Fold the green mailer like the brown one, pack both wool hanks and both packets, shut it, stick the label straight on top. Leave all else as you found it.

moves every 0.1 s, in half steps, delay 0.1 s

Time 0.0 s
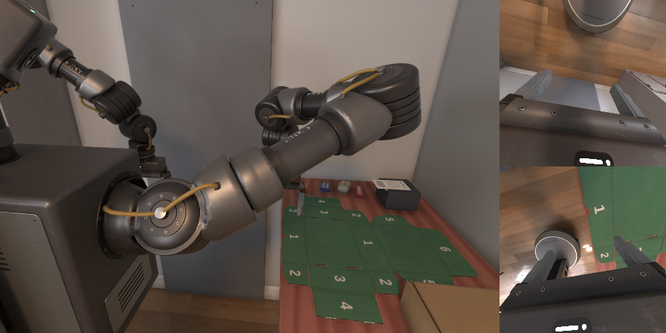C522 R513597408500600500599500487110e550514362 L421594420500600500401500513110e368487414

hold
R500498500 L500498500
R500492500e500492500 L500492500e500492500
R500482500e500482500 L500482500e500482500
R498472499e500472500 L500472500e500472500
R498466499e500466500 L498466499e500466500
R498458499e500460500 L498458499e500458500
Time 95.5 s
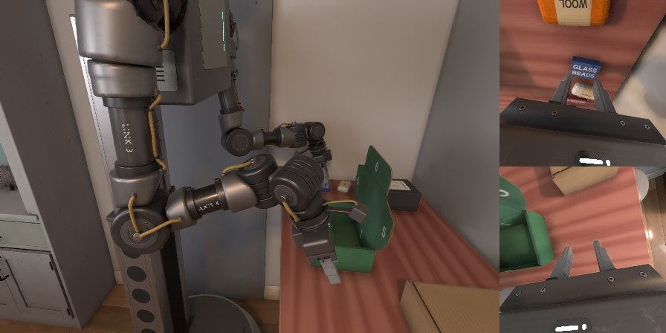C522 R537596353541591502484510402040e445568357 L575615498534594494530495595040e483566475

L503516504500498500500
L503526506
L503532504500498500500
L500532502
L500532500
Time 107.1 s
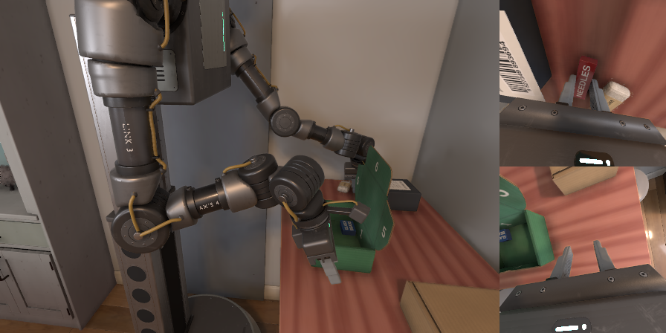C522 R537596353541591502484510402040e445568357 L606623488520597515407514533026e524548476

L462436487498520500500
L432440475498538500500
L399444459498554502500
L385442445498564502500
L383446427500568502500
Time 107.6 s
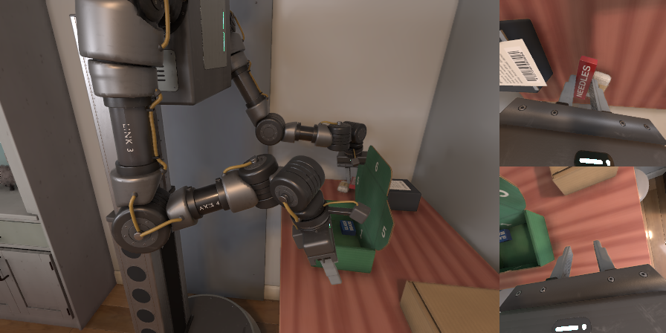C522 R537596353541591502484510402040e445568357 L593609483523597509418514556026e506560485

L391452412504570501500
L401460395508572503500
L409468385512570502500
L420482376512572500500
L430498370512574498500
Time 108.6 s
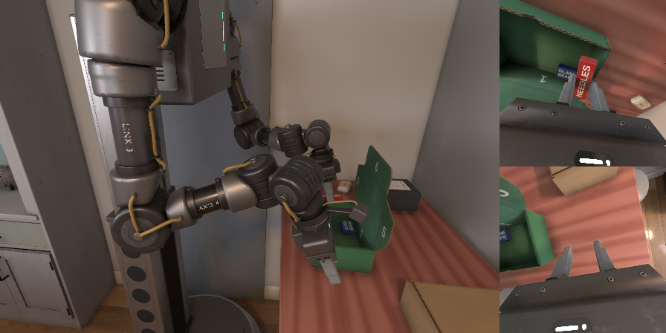C522 R537596353541591502484510402040e445568357 L558607433525597497515499599026e493564489

L497598492505506505500
L498584500505502503500
L498558500
L500530500
L500512502500498500500
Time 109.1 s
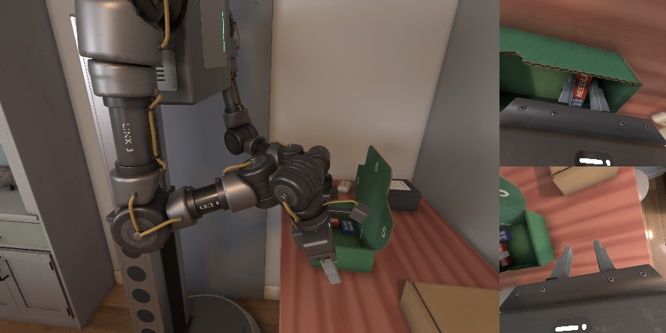C522 R537596353541591502484510402040e445568357 L557623431522597499518497598027e486565480

hold
hold
hold
L502500500500500500500
hold
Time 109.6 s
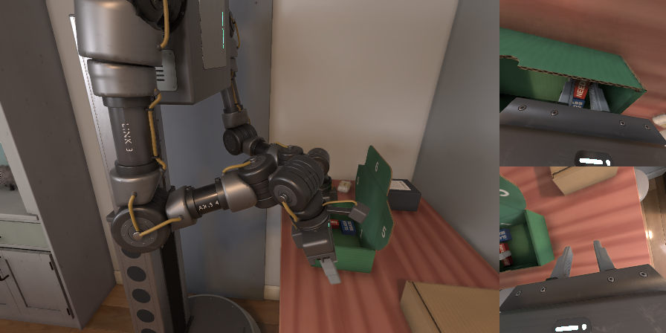C522 R537596353541591502484510402040e445568357 L557623431523597499517497598026e486566480

hold
hold
hold
L500500500500500500507
hold
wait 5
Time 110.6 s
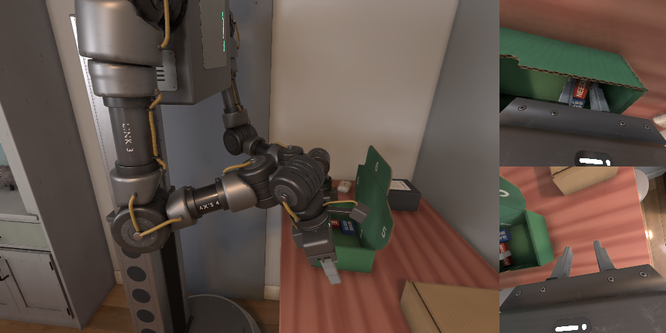C522 R537596353541591502484510402040e445568357 L557623431523597499517497598032e486566480

hold
L500494502
L500466502
L501434504498498498500
L501404508493496495500
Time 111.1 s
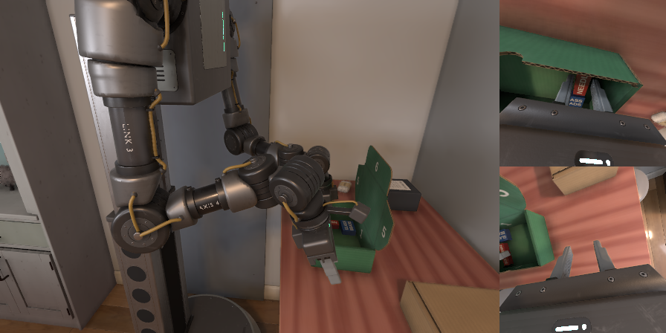C522 R537596353541591502484510402040e445568357 L557617431523597499517497598033e488565483

L499402520489490495500
L498424547484474500500
L497454577479454507500
L495480610475436511500
L493492626476424513500
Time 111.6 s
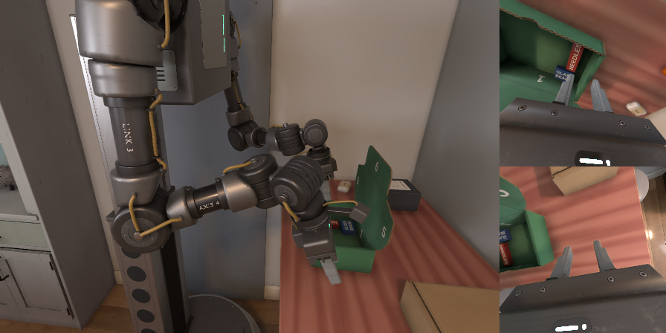C522 R537596353541591502484510402040e445568357 L557602444523597491491511599033e487566493

L490504633478418513500
L488514629483414510500
L483524626489410510500
L482532622495410507500
L481538614501414504500
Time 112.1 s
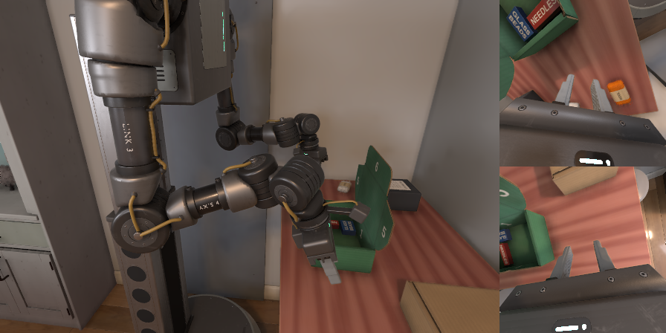C522 R537596353541591502484510402040e445568357 L554605474521597493430520568033e476567500

L481542610505416503500
L480542606508418501500
L483540595510424501500
L488528560508450499500
L496512527
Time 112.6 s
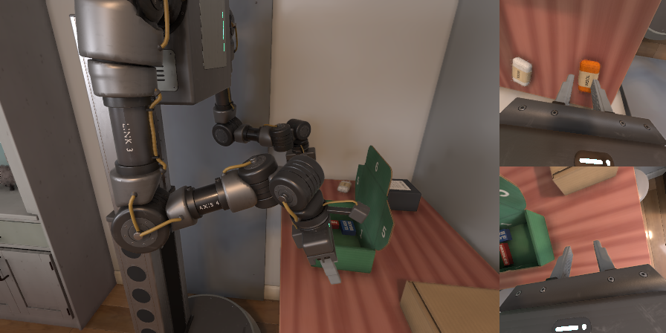C522 R537596353541591502484510402040e445568357 L550614497519597511403518515033e473565510

hold
hold
hold
hold
L501512506500500500532
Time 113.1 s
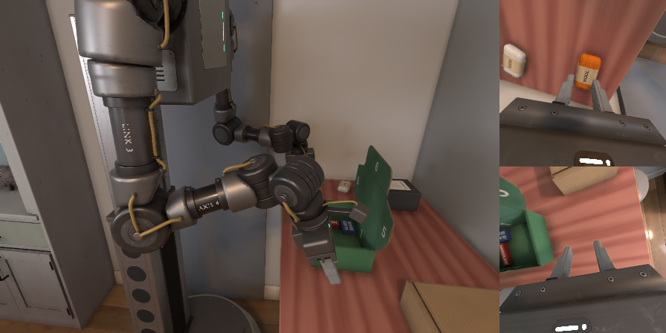C522 R537596353541591502484510402040e445568357 L549614497519597511403518515033e473565511

L501526510
L499534508
L498532502
L500530500e492506428
L500530500e495504432
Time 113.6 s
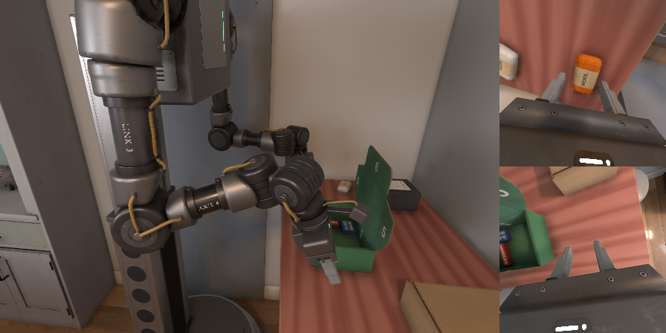C522 R537596353541591502484510402040e445568357 L550621498519597511403518515065e469567495

L500522500e498502454
Le498500482
hold
hold
L500498502500500500460
L500500500500500500460
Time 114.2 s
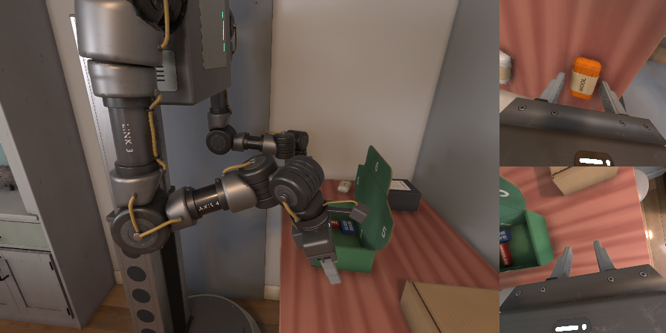C522 R537596353541591502484510402040e445568357 L549623498519597511403518515065e468568489

L500500500500500500460
hold
hold
hold
L500494500
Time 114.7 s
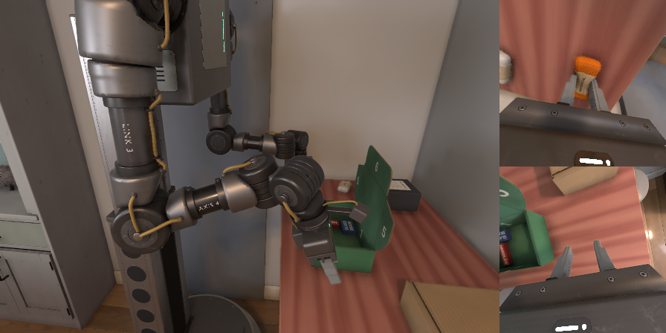C522 R537596353541591502484510402040e445568357 L549623498519597511403518515024e468568489

L503470495500502500500
L504444487500508500500
L508436456496528499500
L510442424494550497500
L514444383492570497500
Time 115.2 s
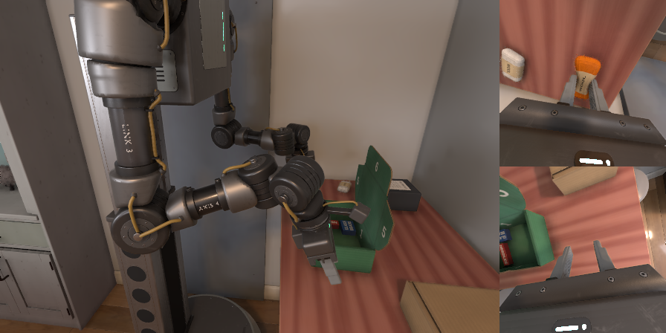C522 R537596353541591502484510402040e445568357 L551614494521597508405519525024e473566506

L516442365495578495500
L514446355499580496500
L510454353505580495500
L508462354511578494500
L506470352515576492500
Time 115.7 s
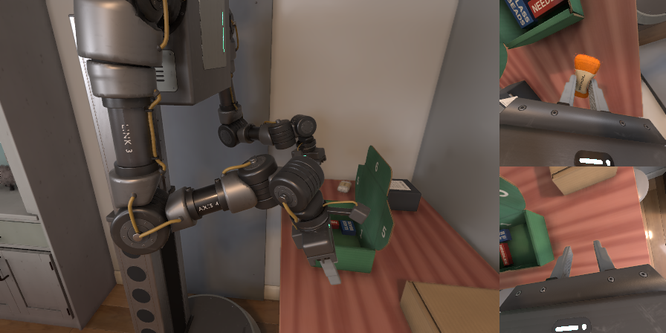C522 R537596353541591502484510402040e445568357 L553602462525597494438520575024e484565504

L506482352519576489500
L504492354522578487500
L505506362524578485500
L505518378524572485500
L504538409516556488500
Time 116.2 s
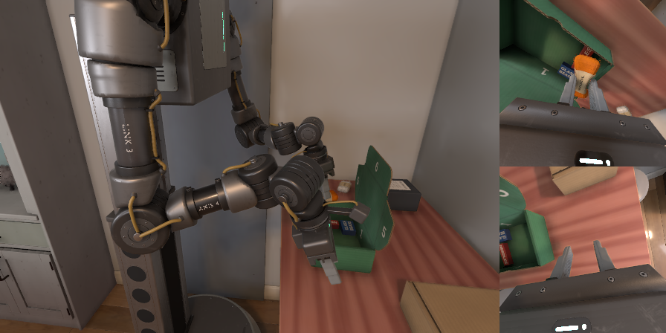C522 R537596353541591502484510402040e445568357 L555601426531595495501505600024e498563492

L502558443509536493500
L498584474504516497500
L499598490502506498500
L498588498
L500562500e462506475
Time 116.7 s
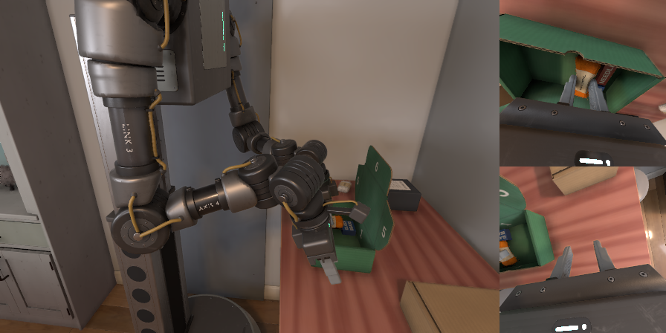C522 R537596353541591502484510402040e445568357 L555619419533594495517499598024e490565482

L500532502
hold
hold
hold
L500500500500500500525
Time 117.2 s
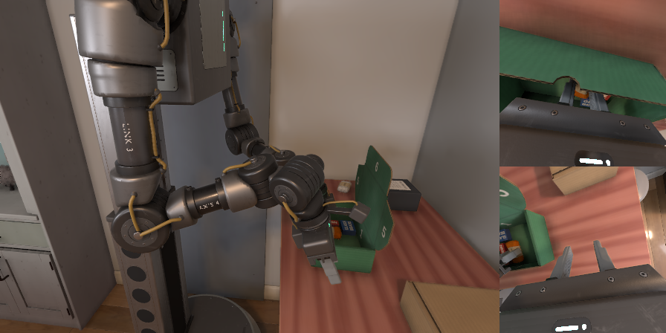C522 R537596353541591502484510402040e445568357 L555622419534594494517500599024e488565480

hold
hold
hold
L500494500
L502466500
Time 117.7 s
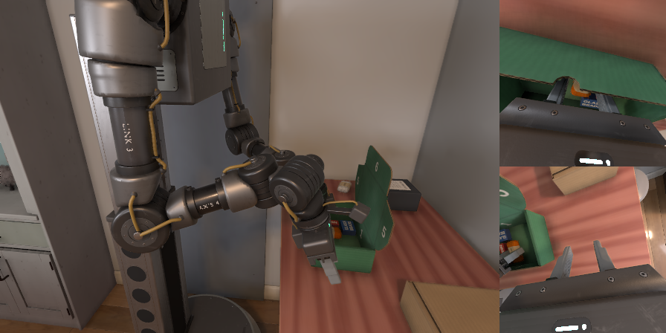C522 R537596353541591502484510402040e445568357 L555622419534594494517500599049e488565480

L502434500
L503406504500498500500
L504400514498496500500
L515424536498488500500
L529458561496480499500
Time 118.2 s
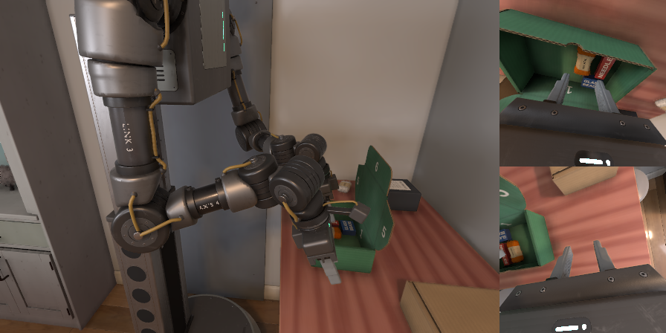C522 R537596353541591502484510402040e445568357 L556604421534594494514501599049e498563488

L543486593494468497500
L553496618492458497500
L561502637491452495500
L566504638489450495500
L565508636491450493500
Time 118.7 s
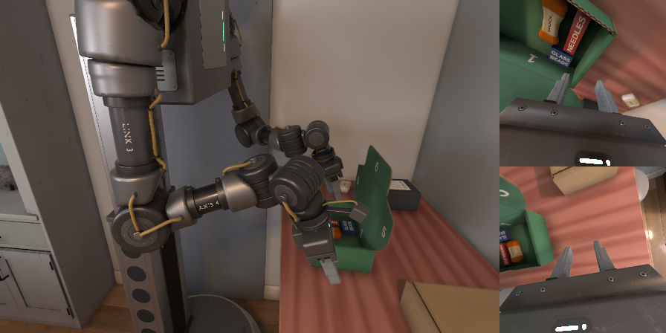C522 R537596353541591502484510402040e445568357 L568602448538593499482508598049e494563498

L567512634491448495500
L569516634491446495500
L570520630489446495500
L568526624491446493500
L566532614491446493500
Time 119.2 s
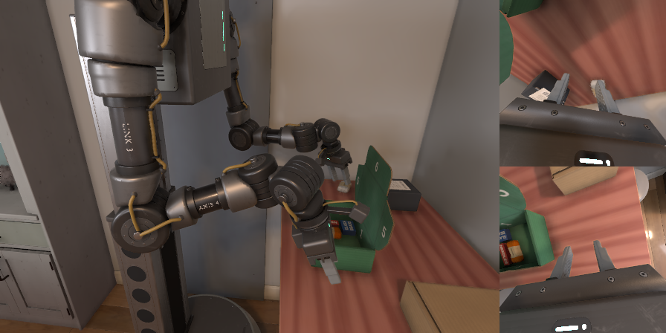C522 R537596353541591502484510402040e445568357 L584606479539592508444517581049e491565491

L563538608491444495500
L558540599492448497500
L539526565495464497500
L520512530
L505502503500496498500
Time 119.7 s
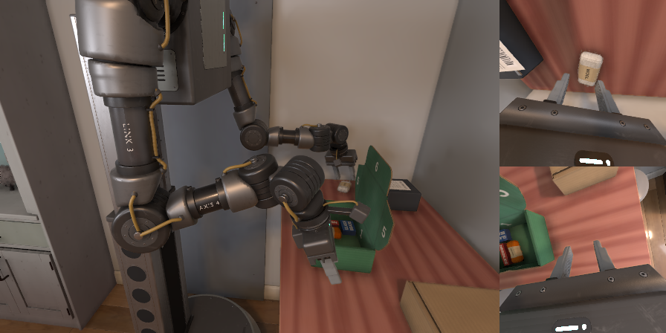C522 R537596353541591502484510402040e445568357 L595613498538591516421523557049e499562485

hold
hold
hold
hold
hold
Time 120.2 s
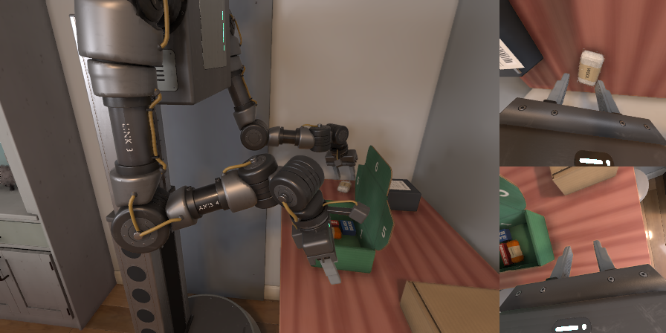C522 R537596353541591502484510402040e445568357 L595613498538591516421523557049e499562485

hold
L502500498
hold
hold
hold
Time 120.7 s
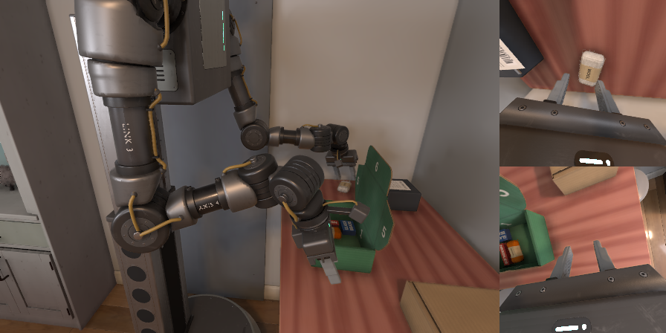C522 R537596353541591502484510402040e445568357 L595613497538591516421523557049e500562484

hold
L501504504500498500516
L503512508500496500500
L506516511500496500500
L505518509500496500500
L505522507
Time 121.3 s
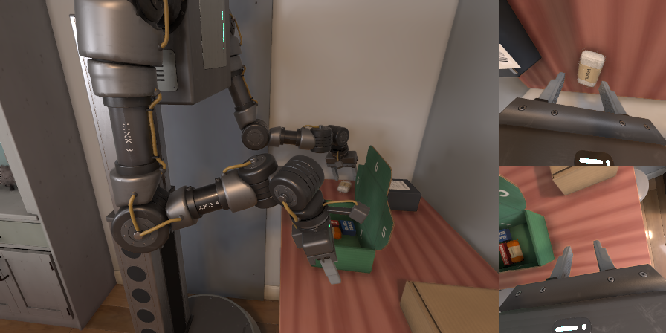C522 R537596353541591502484510402040e445568357 L596615499538591517420523555065e501562484

L503526504
L500530502
L498528500
L498520500
hold
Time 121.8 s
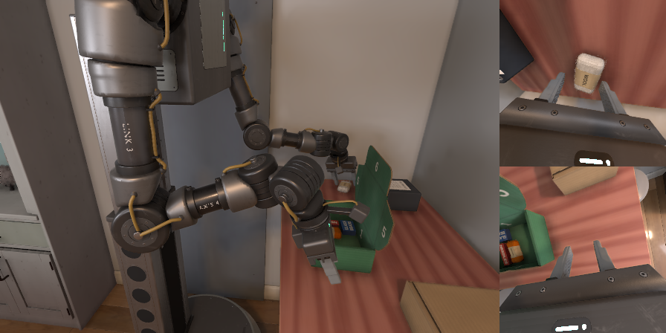C522 R537596353541591502484510402040e445568357 L596622499537591517419523555065e501561482

hold
hold
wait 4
L498498500500500500460
L498498500500500500460
L500500500500500500460
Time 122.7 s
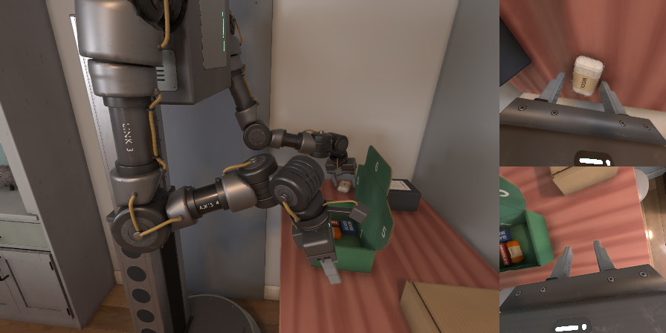C522 R537596353541591502484510402040e445568357 L596622499537591517419523555058e501561482

hold
L500500500500500500473
hold
hold
hold
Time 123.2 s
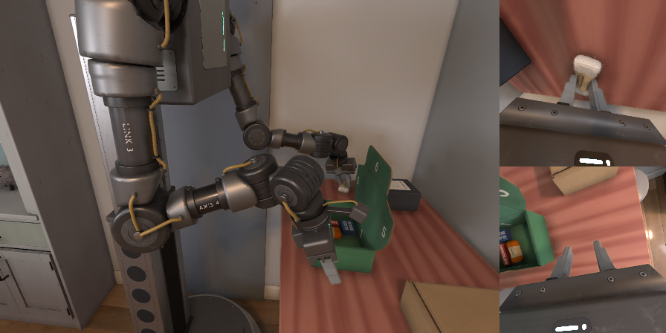C522 R537596353541591502484510402040e445568357 L596622499537591517419523555024e501561482

Le499500508
L502500500e495502525
Le493504539
Le492504546
L498484498e490504546
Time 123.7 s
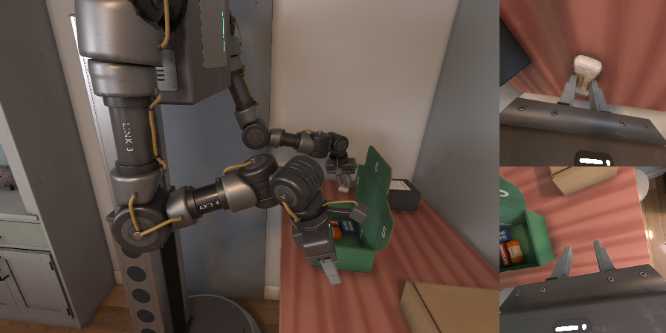C522 R537596353541591502484510402040e445568358 L596622499537591517419523554024e500562488

L495458497500502500500e489502540
L485442480502508502500e484504532
L471444451505520503500e476506528
L453452420507532505500
L438454400511542507500
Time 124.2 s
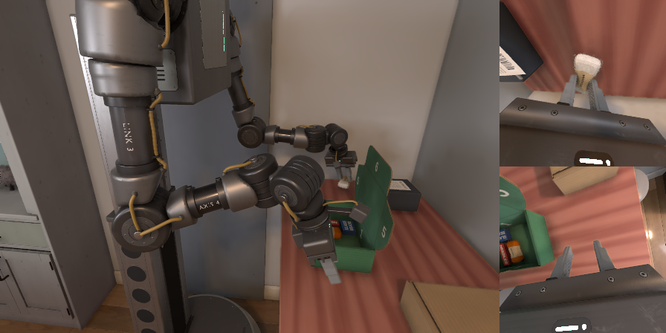C522 R537596353541591502484510402040e445568358 L591611492538591516425520564024e495563496

L430454385511546509500
L422458377510548511500
L424460375506548511500
L424462373504548512500
L428466371504548512500
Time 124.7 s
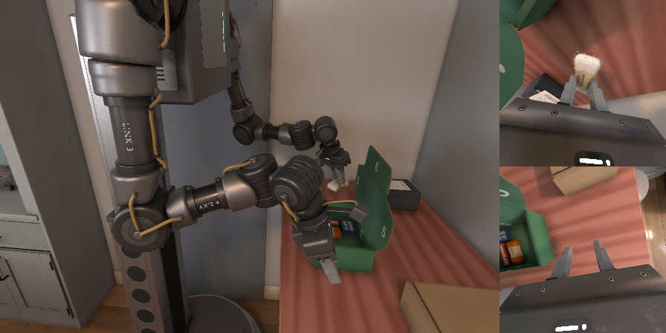C522 R537596353541591502484510402040e445567358 L572601461535593507457509590024e494562504

L431470364506548511500
L445480362507546507500
L462488358508546503500
L480500353510546499500
L496508353511544494500
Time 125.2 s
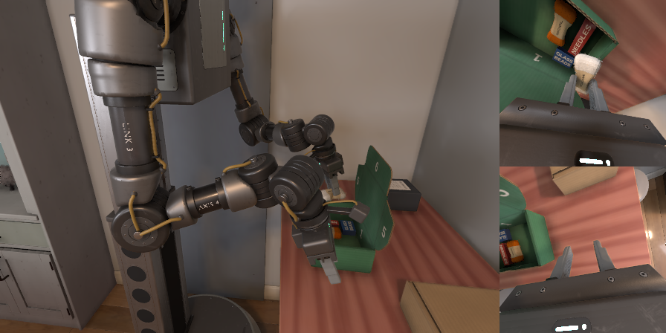C522 R537596353541591502484510402040e445567357 L562598432533594502488502599024e502561493

L507518358513540492500
L514524365513538490500
L513536389511530492500
L508554428505520495500
L505578465500510500500
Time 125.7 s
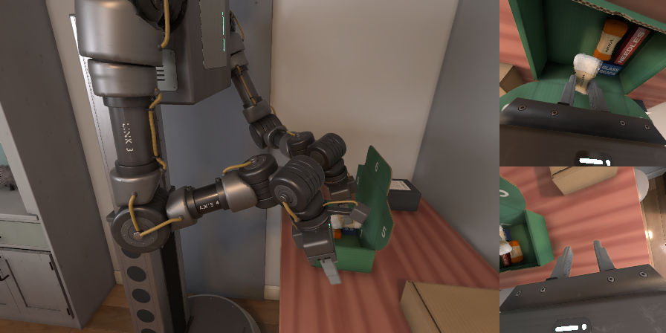C522 R537596353541591502484510402040e445567357 L564605404539592502515492599024e509557473

L503596490494504503500
L502592500493502505500
L498572502493500505500
L500542500492500503500
hold
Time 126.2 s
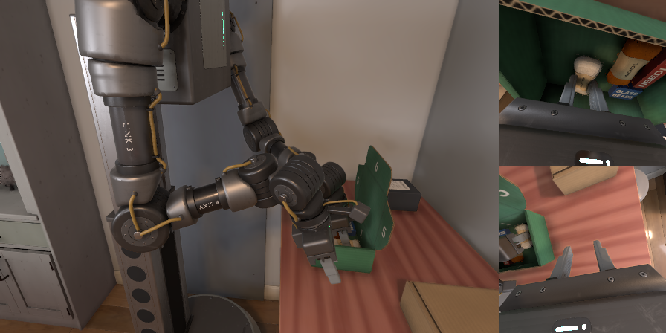C522 R537596353541591502484510402040e445567358 L564622402536593497517496598024e503558469

L500506502
hold
hold
hold
L500502500500500502525
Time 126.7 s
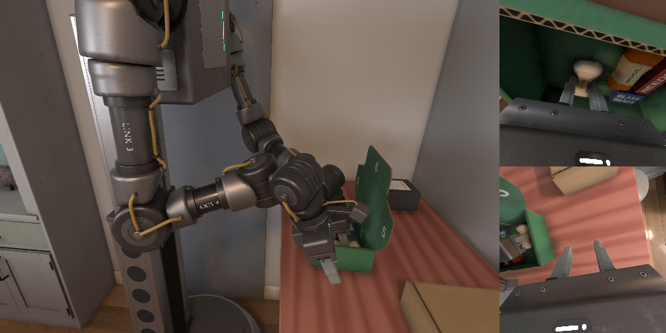C522 R537596353541591502484510402040e445567358 L564623403536593496517497598024e503559469

hold
hold
hold
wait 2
L500484500
L502456500
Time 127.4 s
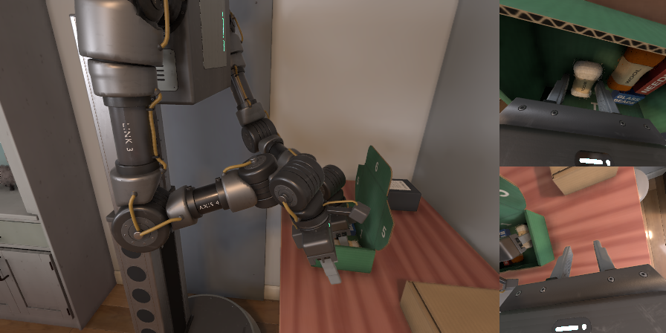C522 R537596353541591502484510402040e445568358 L564623403535593496517497598049e503559469

L502422500498500500500
L500392500496500503500
L500398500497500505500
L500436500
hold
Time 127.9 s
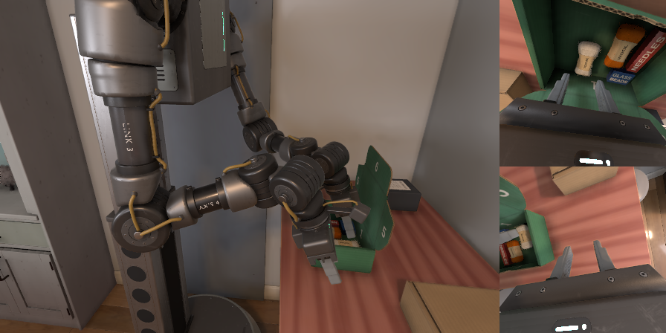C522 R537596353541591502484510402040e445567358 L564604403534594494517500598049e504559471

hold
hold
hold
B493500501
B480500504
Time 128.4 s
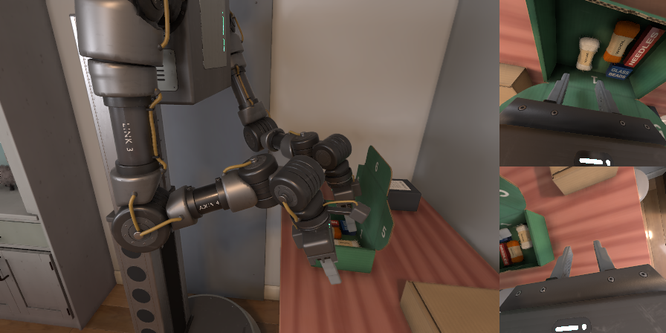C522 R537597353541591502484510402040e444567358 L564603403533594494517500598049e504558471

B464500507
B451500509
B442499511
B439499512
B440499511
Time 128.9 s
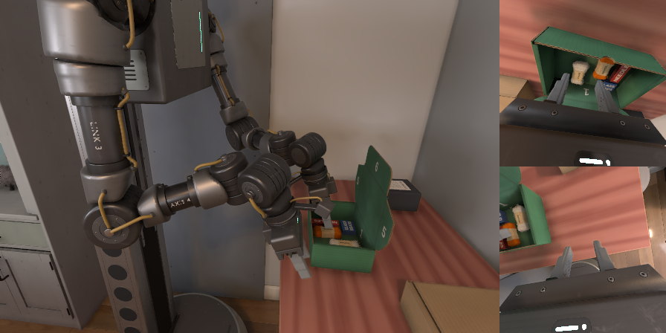C522 R517596359541591504487510401040e423567361 L543603409534594495514500599049e478558476

B447500508
B459500507
B473500505
hold
hold
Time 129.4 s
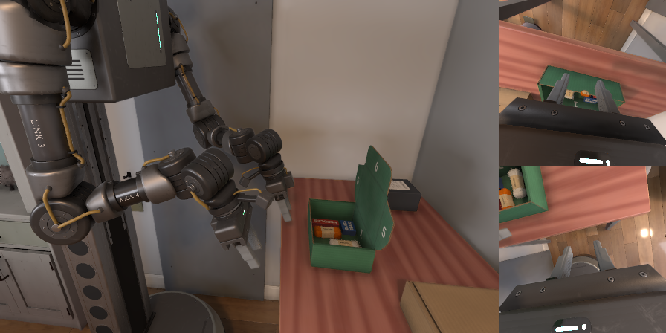C522 R497596363542591505489510401040e405567363 L521602414534594496512500599049e458559479

hold
L504502500
hold
hold
hold
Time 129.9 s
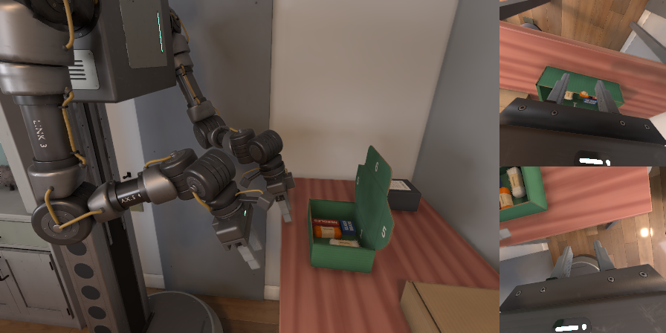C522 R498596363541591505489510401040e406567363 L522603414534594496512500599049e459558479

hold
R510502503 L510500505500502500511
R546504520498502498500 L540492527497510492500
R586508541494504497500 L577482554493520483500
R617510556492504495500 L604476574492528479500
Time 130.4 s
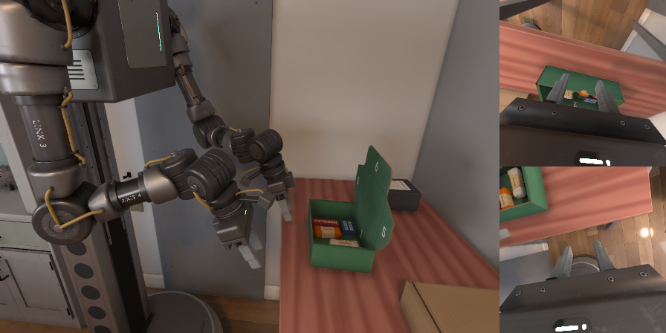C522 R505597366542591503488509401040e412568361 L528601418538592493518501598060e459559482

R627510560492504495500 L615476579492530477500
R628510562494504495500 L615476575492530477500
R625510560492504495500 L613476575490530477500
R619510558491504493500 L608474573490528477500
R613512555493504493500 L608474573490528477500e542482517
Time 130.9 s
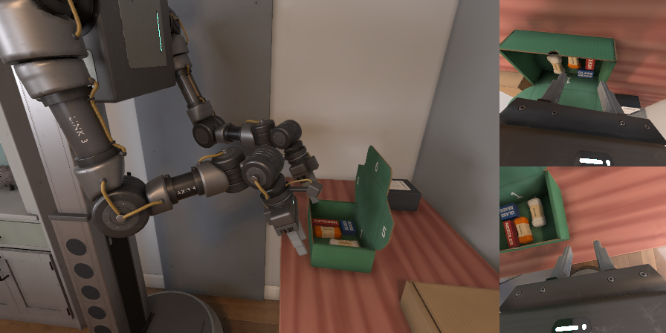C522 R534600380546589495485502401040e438563369 L555596436550583475541502591060e459559485

R586528543496504494500 L608476569492526477500e558474527
R555546530e533482539 L605478561492524481500
R523570514e507496511 L599484534495516486500
R508578503e498502494 L591488506
R498560498 L557496489
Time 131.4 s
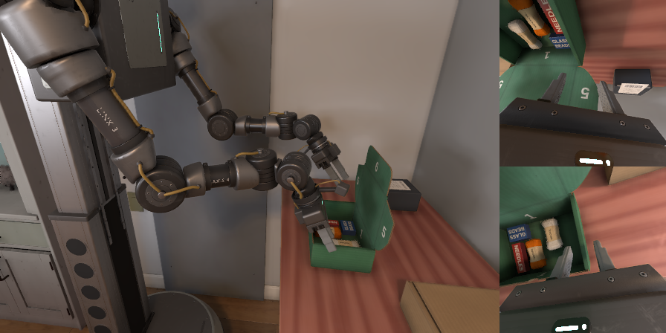C522 R547610386547588491483500401040e446560377 L577592447555574463556500583060e476550489

R498530496 L525498492
R498506500
hold
L498500502
hold
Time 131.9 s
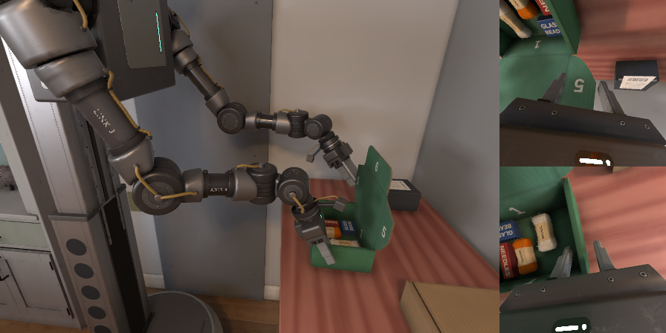C522 R546615386548588492483500401040e446560377 L582591446556574463556500583060e479548489

hold
R500502496
hold
hold
hold
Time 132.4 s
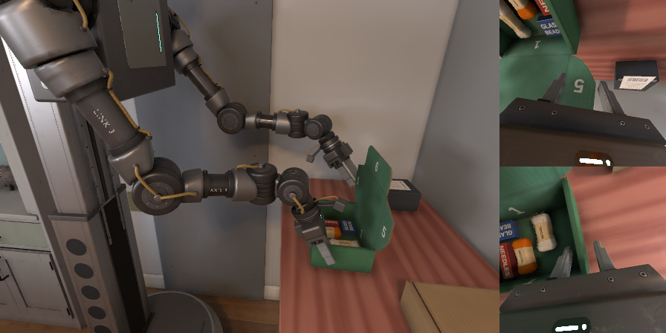C522 R546615385548588492483500401040e446560377 L582591446556574463555500583060e479548489

hold
R500500500500500500467
hold
hold
hold
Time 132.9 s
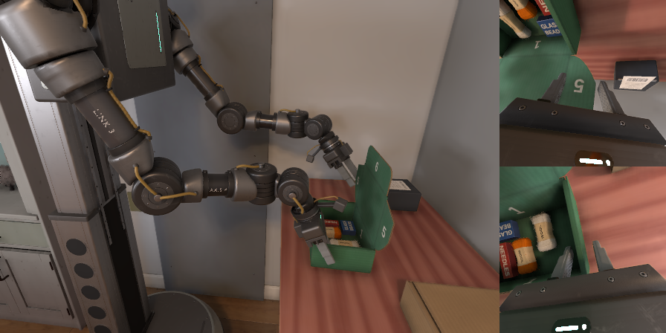C522 R546615385548588492483500401023e446560377 L582591446556574463555500583060e479548489

hold
hold
L500500498
R500500500500500500497 L499500490
L495500482
L477498484
